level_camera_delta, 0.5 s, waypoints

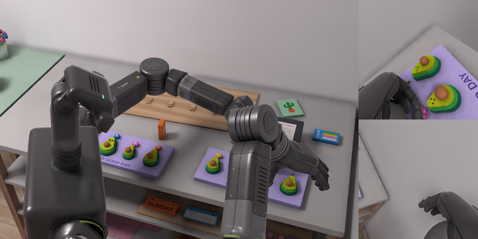R 213 707 643, 0 100 0, 98 0 21, 96, tips 15 -12 123, 21 106 124, 4 106 125, -13 107 122, -28 104 102. L 245 1012 978, 1 100 -1, -93 1 36, 0, tips 17 -40 105, 20 -50 106, 7 -44 67, -10 -40 60, -21 -40 54. Base. Camera 1034, -2 63 77, 100 3 0

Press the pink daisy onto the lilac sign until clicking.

R502500501500500500500 L494448517501494501513t501513501i498483501m499500504r499499505l500501503
